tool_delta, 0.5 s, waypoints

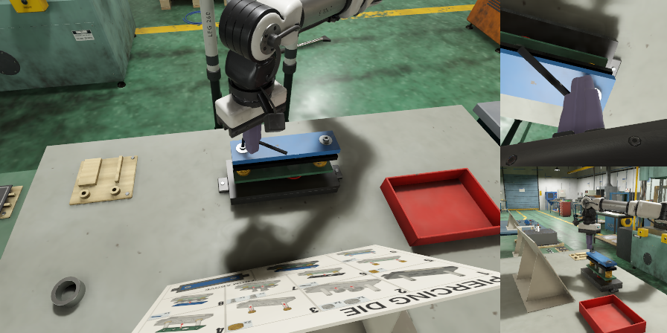R 1 405 371, 1 100 1, -81 1 -58, 0. Base. Camera 568, 0 78 62, 100 1 0

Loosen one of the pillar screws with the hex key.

R438512499500501527501 B500500500
